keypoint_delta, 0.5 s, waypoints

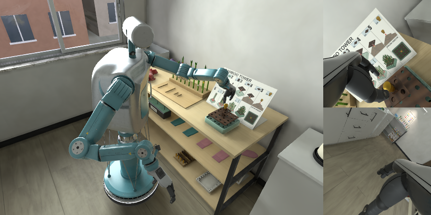R 26 821 523, -1 100 -1, 72 0 -69, 96, tips 15 -12 123, 21 106 124, 4 106 125. L 440 683 1077, 0 100 0, -81 1 -59, 26, tips 15 -19 124, 15 -75 125, 6 -43 74. Base. Camera 879, 1 57 82, 100 -2 0

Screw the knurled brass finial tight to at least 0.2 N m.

R500500500t500500500i500500500 L500515501509499505491499492t501494500i501506500m500500500
